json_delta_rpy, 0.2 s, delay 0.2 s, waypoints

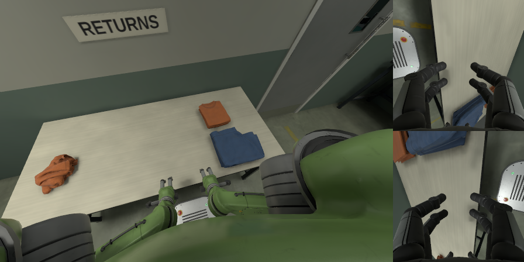R 250 -112 131, 57 0 -82, -82 1 -57, 45, tips 18 -31 147, 18 31 147, -18 30 147, -18 -30 147. L 252 90 127, 56 -1 -83, 83 0 56, 45, tips 19 30 147, 18 -31 147, -18 -30 147, -18 31 147. Base. Head -15 58. Camera 97 -19 873, 52 -14 -85, -26 -97 0

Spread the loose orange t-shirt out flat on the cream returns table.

{"right": {"position": {"x": 0.0, "y": -0.7, "z": -0.1}, "rotation": {"roll": 0.0, "pitch": -0.3, "yaw": 0.0}, "thumb": {"thumb_x": 0.0, "thumb_y": -0.1, "thumb_z": 0.0}, "index": {"index_x": 0.0, "index_y": 0.1, "index_z": -0.1}, "middle": {"middle_x": 0.0, "middle_y": 0.1, "middle_z": -0.1}, "ring": {"ring_x": 0.0, "ring_y": -0.5, "ring_z": -0.1}}, "left": {"position": {"x": 0.4, "y": -0.5, "z": -0.1}, "thumb": {"thumb_x": 0.0, "thumb_y": 0.1, "thumb_z": 0.0}, "index": {"index_x": 0.0, "index_y": 0.3, "index_z": -0.1}, "middle": {"middle_x": 0.0, "middle_y": -0.8, "middle_z": -0.3}, "ring": {"ring_x": 0.0, "ring_y": 0.1, "ring_z": -0.1}}, "base": {"forward": 3.4, "left": 119.7, "turn_left": 0.0}}
